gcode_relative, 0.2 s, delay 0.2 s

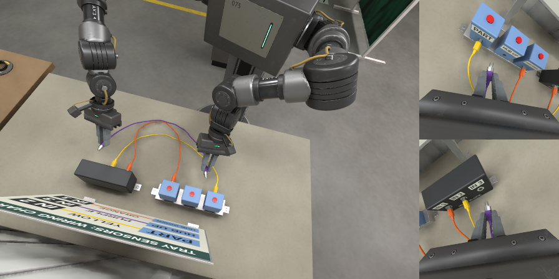R 711 -222 77, 50 17 -85, 8 -99 -14, 13. L 599 128 78, 54 10 -84, 50 -84 22, 13. Base. Camera 854 190 759, -46 -14 -88, -50 86 13

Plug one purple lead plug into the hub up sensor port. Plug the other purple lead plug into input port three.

T1 G91 G1 X4.4 Y1.1 Z-6.9 A0.2 B-0.1 C3.2 S0.1
T2 G91 G1 X6.1 Y-2.4 Z-7.0 A-0.4 B-0.3 C-3.3 S0.1
